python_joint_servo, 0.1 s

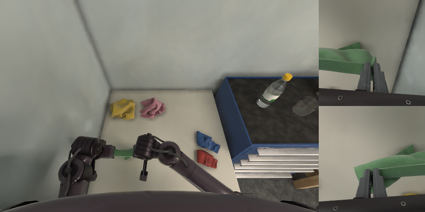R joints 4 9 -52 104 -23 -92 76, 337 44 972, 20 0 -98, 1 100 0, 4. L joints -31 -3 6 124 -13 -82 7, 336 234 973, 20 0 -98, 0 100 0, 4. Torso joints 943. Base. Head 0 54. Camera 125 1 1644, 58 0 -81, 0 -100 0
right.servo_j([0.069, 0.152, -0.908, 1.807, -0.393, -1.608, 1.324])
right.gripper.move(0.004)
left.servo_j([-0.535, -0.049, 0.098, 2.172, -0.230, -1.431, 0.125])
left.gripper.move(0.004)
torso.move(0.943)
base.move(0.000, 0.000, 0.000)
head.move(0.000, 0.950)

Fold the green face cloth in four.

right.servo_j([0.073, 0.122, -0.865, 1.824, -0.404, -1.646, 1.284])
right.gripper.move(0.000)
left.servo_j([-0.489, -0.064, 0.103, 2.189, -0.233, -1.478, 0.115])
left.gripper.move(0.000)
